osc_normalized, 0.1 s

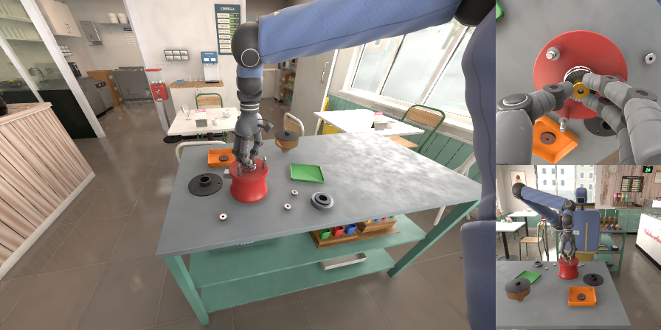R 669 -85 1000, 0 0 -100, -67 75 0, 10, tips 0 -17 176, 15 15 177, -15 16 177. Camera 144 -15 1335, 82 -10 -57, -12 -99 0

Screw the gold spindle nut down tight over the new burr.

[-0.003, -0.002, 0.000, -0.002, -0.001, -0.277, 1.00, 0.000, 0.000, 0.000, 0.000, 0.000, 0.000, 0.000, 0.000, 0.000]
